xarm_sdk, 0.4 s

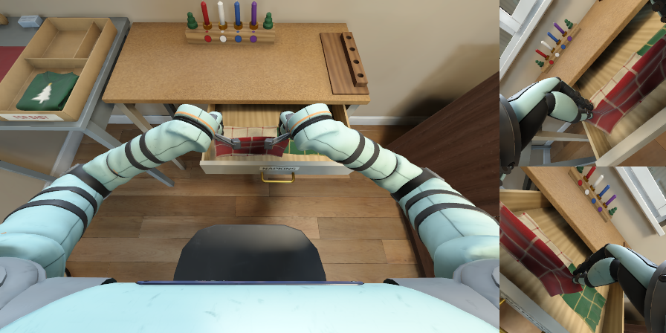R 459 -98 804, 0 0 -100, 100 5 0, 0, tips 13 33 105, 18 42 105, 4 40 106. L 457 91 805, 0 0 -100, -100 2 0, 0, tips 11 -31 105, 19 -39 105, 3 -42 105. Base. Head 0 55. Camera 176 0 1256, 37 0 -93, 0 -100 0
right.set_servo_cartesian([459.2, -97.9, 803.6, -179.9, 0.0, 92.9])
right.set_gripper_position(0)
right.move_thumb(12.6, 33.0, 105.4)
right.move_index(18.3, 42.0, 105.3)
right.move_middle(3.5, 40.2, 105.8)
left.set_servo_cartesian([456.8, 90.9, 805.3, -179.8, 0.2, -91.1])
left.set_gripper_position(0)
left.move_thumb(10.9, -30.6, 105.2)
left.move_index(19.4, -39.2, 104.6)
left.move_middle(3.4, -41.5, 105.2)
base.move(0.0, 0.0, 0.0)
head.move(0.1, 55.0)

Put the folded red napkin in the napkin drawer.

right.set_servo_cartesian([473.6, -97.8, 773.6, -179.4, 0.0, 92.9])
right.move_thumb(13.7, 47.7, 100.1)
right.move_index(16.9, 33.5, 101.6)
right.move_middle(3.9, 35.5, 103.4)
left.set_servo_cartesian([464.2, 91.7, 772.8, -180.3, 0.2, -91.2])
left.move_thumb(13.3, -43.3, 100.5)
left.move_index(17.1, -32.3, 101.8)
left.move_middle(3.7, -37.8, 103.3)
